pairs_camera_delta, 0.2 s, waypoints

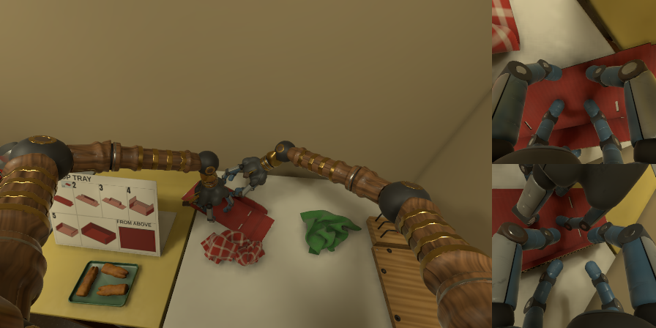R -60 93 999, -74 50 45, -7 -73 68, 62, tips 0 -41 179, 41 0 179, 0 40 179, -37 -3 178. L -133 193 978, -1 70 72, -100 -6 5, 62, tips 0 38 179, 38 0 179, -6 -44 182, -44 -6 182. Base. Camera 864, 0 -69 -72

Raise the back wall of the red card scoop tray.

R: position x=+0 y=+2 z=-1 rotation rx=-0.4 ry=+0.0 rz=+0.0 grip=+1 thumb thumb_x=+0 thumb_y=+0 thumb_z=+0 index index_x=+0 index_y=+0 index_z=+0 middle middle_x=+0 middle_y=+1 middle_z=+0 ring ring_x=+1 ring_y=-2 ring_z=+0 | L: position x=+0 y=+3 z=+3 rotation rx=-0.6 ry=-0.6 rz=+0.4 grip=+6 thumb thumb_x=+0 thumb_y=+0 thumb_z=+0 index index_x=+0 index_y=+0 index_z=+0 middle middle_x=-4 middle_y=-5 middle_z=+1 ring ring_x=-5 ring_y=-2 ring_z=+1 | base forward=+0 left=+0 turn_left=+0.0
